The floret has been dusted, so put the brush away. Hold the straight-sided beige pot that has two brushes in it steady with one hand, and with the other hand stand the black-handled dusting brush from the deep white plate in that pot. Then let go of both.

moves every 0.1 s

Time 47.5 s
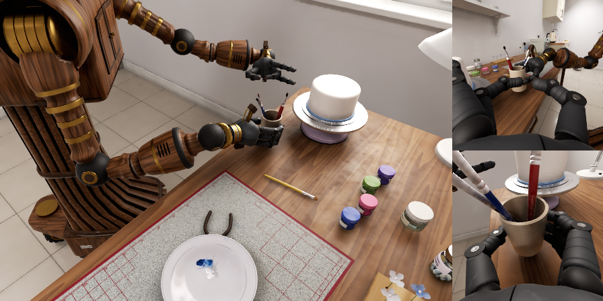C542 R539648437578528556558500418058t500458645i523533646m500534647r477535646e409652395 L534628482485488402402511514013t500516629i523397629m500485631r477397629e459618536

R529497465
R532498469
R536499473
R539500476
R541500480
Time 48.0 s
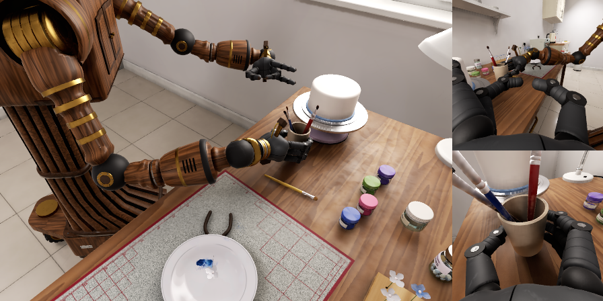C542 R559648421578527556558500419058t500458645i523533646m500534647r477535646e426645385 L534628482485487402402511514013t500516629i523397629m500485631r477397629e459618536

R542502484
R542506490
R539510495 L499499501
R526513499
R512514501
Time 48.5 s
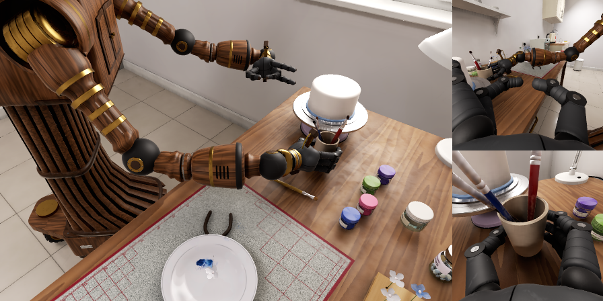C542 R578653416578527556558500419058t500458645i523533646m500534647r477535646e446636391 L534628483485487402402511514013t500516629i523397629m500485631r477397629e459618536

R503512501
R500508500
R499504500
L500500500
hold
